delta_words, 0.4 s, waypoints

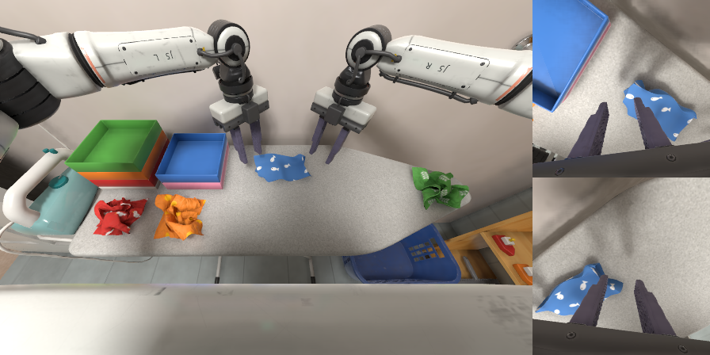R 161 384 353, -9 99 -8, 74 1 -67, 44. L -45 377 348, 9 99 -8, 73 -1 68, 43. Base. Head 0 55. Camera 1342, 0 82 57, 100 0 0

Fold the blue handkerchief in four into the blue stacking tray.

R up 1 near 4 tipnear 2 cw 17 tipleft 1 L right 6 down 3 near 4 tipnear 1 ccw 16 tipright 2 B500500500 E500500
